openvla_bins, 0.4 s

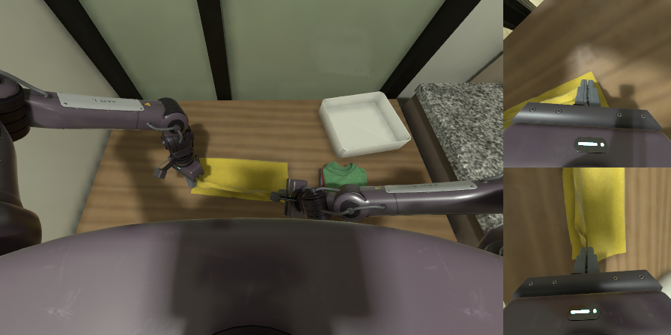R 106 89 700, -27 -3 96, 8 -100 0, 2. L -211 57 716, -2 66 75, -80 -46 39, 1. Base. Head 0 64. Camera 722, 0 -43 -90

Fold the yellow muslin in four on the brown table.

128 134 130 129 129 128 3 128 133 129 121 129 127 0 128 128 128 128 128
